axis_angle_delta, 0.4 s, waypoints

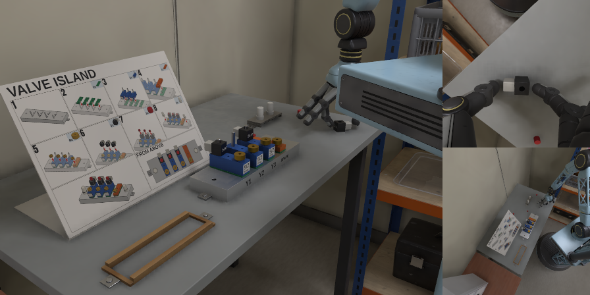R 559 -117 35, 1 0 -100, 22 98 0, 57, tips 0 -41 176, 30 125 156, 0 39 178, -30 123 159. Base. Camera -406 702 460, 84 -37 -39, -40 -91 -1

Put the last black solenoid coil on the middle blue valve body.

position: 0.0 0.0 -0.7; rotation: -0.26 -0.96 -0.13 0.1; gripper: 4.5; thumb: 0.0 0.7 0.0; index: 0.0 0.0 0.0; middle: 0.0 -0.6 0.0; ring: 0.0 0.2 -0.2
base: 0.0 0.0 0.0
